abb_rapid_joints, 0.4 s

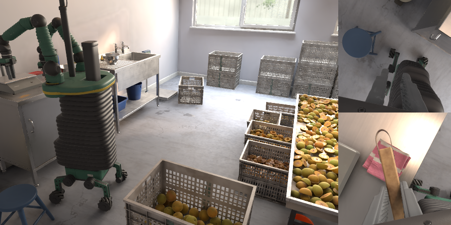R joints 1 24 -5 119 -15 33 73, 450 -276 1021, 7 -18 -98, -92 -40 1, 22. L joints 79 0 75 121 0 60 -2, 380 220 1154, 0 -1 -100, 4 -100 1, 24. Torso joints 733. Base. Camera -1051 1798 1663, 16 -91 -39, -98 -17 1
T_ROB_R: MoveAbsJ [0.7,23.6,-5.0,119.4,-14.8,32.8,73.3], vmax, fine, tool0;
T_ROB_R: g_MoveTo 22.1;
T_ROB_L: MoveAbsJ [79.5,0.4,75.4,120.6,0.0,59.5,-1.8], vmax, fine, tool0;
T_ROB_L: g_MoveTo 24.1;
Set_torso [732.9];
Set_base [0.0,0.0,0.0];

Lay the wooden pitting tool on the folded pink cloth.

T_ROB_R: MoveAbsJ [5.2,37.8,-5.8,112.0,-14.1,24.7,69.9], vmax, fine, tool0;
T_ROB_R: g_MoveTo 0.0;
T_ROB_L: MoveAbsJ [79.5,0.4,75.4,120.6,-0.1,59.6,-1.8], vmax, fine, tool0;
Set_base [0.1,-0.2,0.0];
